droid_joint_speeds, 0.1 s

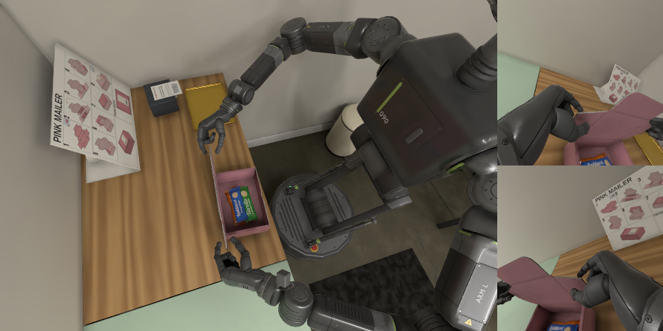R joints 36 56 -54 100 69 -10 68, 530 -165 976, 21 90 -38, 97 -22 0, 14, tips 15 27 124, 15 67 125, 7 44 74, -10 40 66, -21 39 59. L joints 44 49 -58 89 111 -17 24, 554 131 977, 6 -92 -38, -100 -7 0, 13, tips 15 -27 124, 15 -66 126, 7 -44 75, -10 -40 66, -22 -39 60. Torso joints 358. Base. Camera 561 226 1665, -17 -40 -90, -96 29 6

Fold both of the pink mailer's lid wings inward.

[-0.03, -0.03, 0.03, 0.00, -0.05, -0.02, 0.02, 0.86, 0.000, 0.000, 0.000, 0.000, 0.000, 0.000, 0.000, 0.000, 0.000, 0.000, 0.000, 0.000, 0.000, 0.000, 0.000, 0.00, 0.00, 0.00, 0.00, 0.00, 0.00, 0.00, 0.87, 0.000, 0.000, 0.000, 0.000, 0.000, 0.000, 0.000, 0.000, 0.000, 0.000, 0.000, 0.000, 0.000, 0.000, 0.000, 0.000, 0.000, 0.000, 0.00]
